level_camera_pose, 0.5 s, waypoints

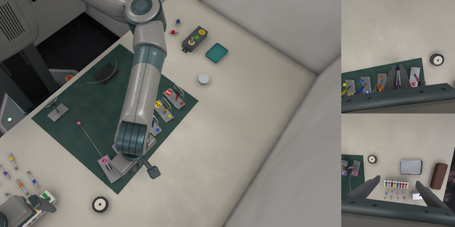R -285 720 9, 0 100 0, -69 0 -72, 128. L -36 827 197, 0 100 -1, -66 0 -75, 11. Camera 869, 8 90 42, 100 -9 0
R429680252500600500431500428128 L491707299500600499434500425011

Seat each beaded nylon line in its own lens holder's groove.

L489708302500600500434499425010
